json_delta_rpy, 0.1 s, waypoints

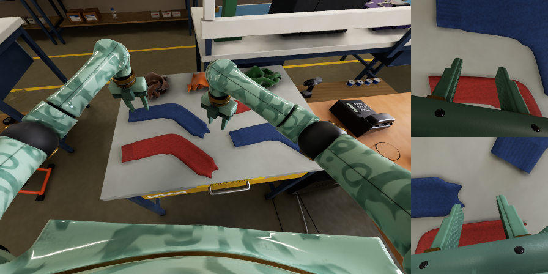R 499 -23 897, -1 -1 -100, -53 -85 1, 46. L 551 284 911, 0 0 -100, 18 -98 0, 46. Base. Head 3 57. Camera 133 4 1367, 54 3 -84, 5 -100 0

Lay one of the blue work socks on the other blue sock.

{"right": {"position": {"x": 18.7, "y": 39.9, "z": 7.1}, "rotation": {"roll": 0.5, "pitch": -0.5, "yaw": -3.2}}, "left": {"position": {"x": 28.9, "y": 32.5, "z": 1.2}, "rotation": {"roll": 0.1, "pitch": -0.2, "yaw": 1.1}}, "base": {"forward": 0.3, "left": 0.2, "turn_left": -0.1}, "head": {"pan": -0.7, "tilt": 0.2}}
